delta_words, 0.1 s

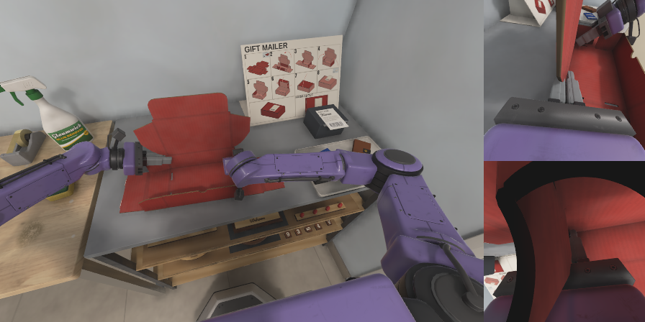R -20 526 426, -13 70 70, -98 0 -18, 23. L -245 489 406, 88 37 31, 30 9 -95, 6. Base. Head -12 51. Camera 549, 0 78 63, 100 0 0

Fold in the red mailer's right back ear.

R left 3 up 16 near 8 tipnear 1 ccw 3 tipleft 3 open 3 L away 1 ccw 3 close 2 B500500500 E501500
